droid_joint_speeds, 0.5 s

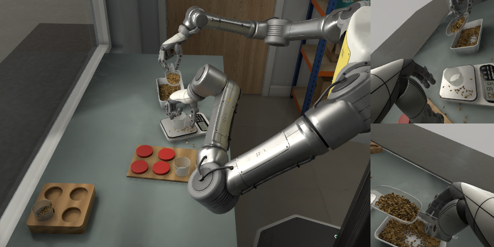R joints 45 46 -30 84 72 -66 7, 747 -268 137, -13 25 -96, 89 45 0, 15, tips 16 35 134, 26 66 135, 7 66 135, -11 47 60. L joints 43 29 -56 121 20 -93 63, 578 29 122, 1 -1 -100, -97 23 -1, 65, tips 12 -10 134, 26 -91 135, 7 -92 135, -11 -44 71. Torso joints 726. Base. Camera 210 950 863, 29 -74 -61, -93 -36 0

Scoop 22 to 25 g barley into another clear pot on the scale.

[-0.09, -0.10, -0.34, 0.65, -0.91, -0.15, 0.63, 1.00, 0.000, 0.000, 0.000, 0.000, 0.000, 0.000, 0.000, 0.000, 0.000, 0.000, 0.000, 0.000, -0.10, 0.12, 0.04, 0.17, 0.00, -0.03, -0.02, 0.37, 0.000, 0.000, 0.000, 0.000, 0.000, 0.000, 0.000, 0.000, 0.000, 0.000, 0.000, 0.000, 0.000, 0.000, 0.000, 0.000]
